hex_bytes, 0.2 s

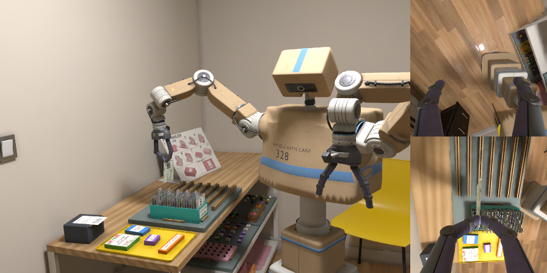R -201 402 1693, 9 99 5, 93 -7 -37, 0, tips 0 -4 145, 0 7 146. L 358 363 997, 0 100 0, -64 0 77, 126, tips 0 75 146, 0 -74 147. Base. Camera 659, -1 18 98, 100 5 0

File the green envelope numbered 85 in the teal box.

6E68977DD7FE7EF7FDFFF8008008008008008007FF7FB801800800800000800800800800800800800800800
